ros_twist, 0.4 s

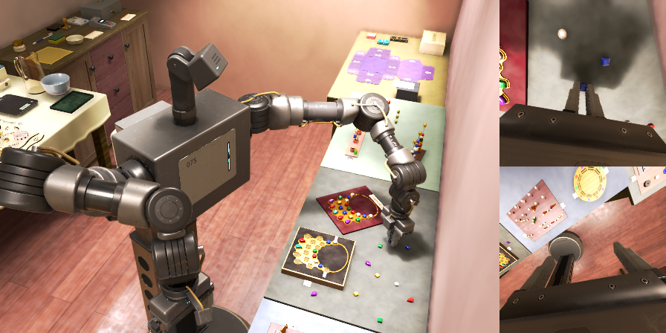R 447 -382 404, 0 0 -100, 0 -100 0, 110. L 517 476 34, 0 0 -100, 91 -41 0, 12. Camera 898 -715 1206, -52 61 -60, 75 66 0

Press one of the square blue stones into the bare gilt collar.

right_twist: {linear: {x: 0.000, y: 0.000, z: 0.000}, angular: {x: 0.00, y: 0.00, z: 0.00}}
right_gripper: {position: 0.110}
left_twist: {linear: {x: -0.128, y: -0.132, z: 0.048}, angular: {x: -0.01, y: 0.00, z: -0.50}}
left_gripper: {position: 0.000}
